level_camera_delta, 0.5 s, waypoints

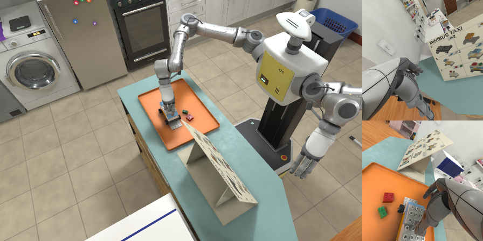R -100 981 836, -2 100 1, 17 1 -99, 45, tips 12 9 132, 16 93 134, 7 47 80, -11 44 71. L 409 799 412, -1 100 0, 60 0 80, 104, tips 9 10 133, 25 -112 135, 6 -113 135, -11 -113 131. Base. Camera 1089, -4 79 61, 100 5 0

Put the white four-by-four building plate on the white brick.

R492496514498573500507t499495502i500504502m500500500r500500500 L500501500 B500500500
